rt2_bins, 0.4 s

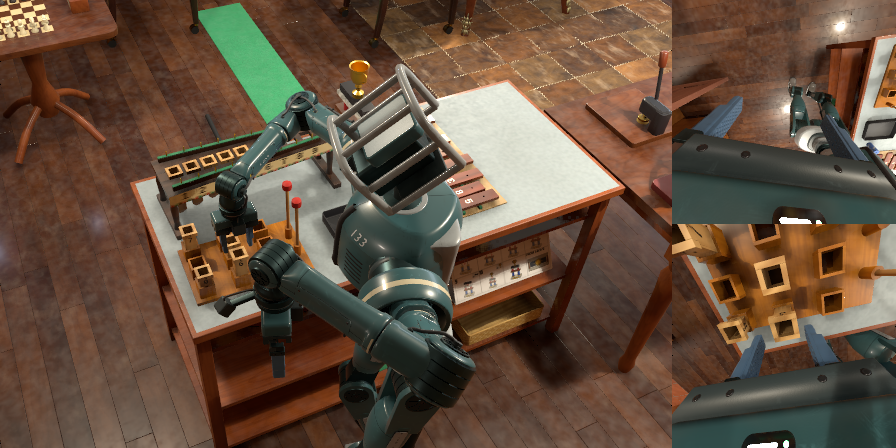R 389 -273 161, 0 0 -100, -95 -31 0, 56. L 292 297 511, 0 0 -100, 0 -100 0, 110. Base. Camera 283 1056 1577, -8 -70 -71, -100 9 2

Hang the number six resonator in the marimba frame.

0 128 128 105 127 126 128 125 128 128 128 128 128 128 0 128 128 128
